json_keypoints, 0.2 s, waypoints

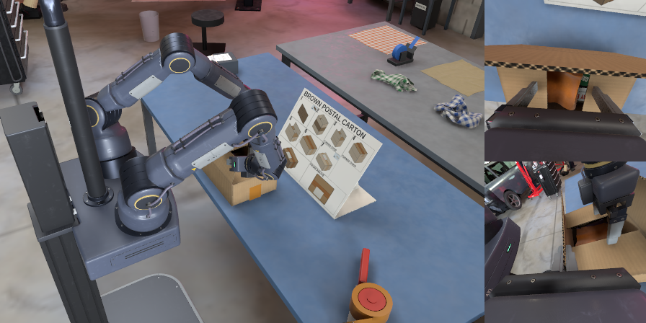R 408 -36 165, -15 87 -47, 95 0 -30, 3. L 505 59 114, -4 0 -100, -1 -100 0, 110. Base. Camera -162 -1078 1083, 40 68 -61, 87 -50 1
{"right": {"points": [425.4, -140.4, 221.3, 396.7, -36.1, 168.1, 418.5, -36.2, 161.2]}, "left": {"points": [509.5, 59.5, 234.0, 504.6, -5.4, 114.2, 505.3, 124.2, 114.0]}, "base": [0.0, 0.0, 0.000]}

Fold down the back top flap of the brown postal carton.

{"right": {"points": [441.8, -138.9, 214.4, 406.8, -34.8, 165.0, 424.7, -34.9, 156.2]}, "left": {"points": [509.7, 61.1, 232.8, 504.0, -5.2, 113.7, 505.1, 124.4, 112.1]}, "base": [-0.2, -0.9, 0.000]}
